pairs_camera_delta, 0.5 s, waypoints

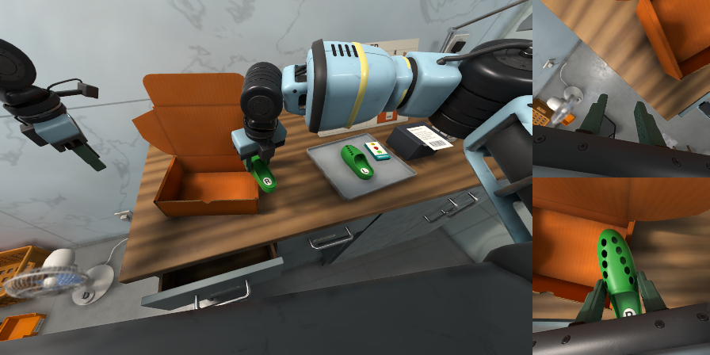R -24 -38 476, -9 49 87, 88 -37 29, 44. L -411 -42 426, 1 64 77, 73 53 -44, 40. Base. Head -8 50. Camera 482, 0 -64 -77

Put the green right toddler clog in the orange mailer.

R: position x=-117 y=+4 z=+3 rotation rx=+0.2 ry=-5.2 rz=-5.9 grip=-6 | L: position x=+0 y=+1 z=+1 | base forward=+0 left=+0 turn_left=+0.0
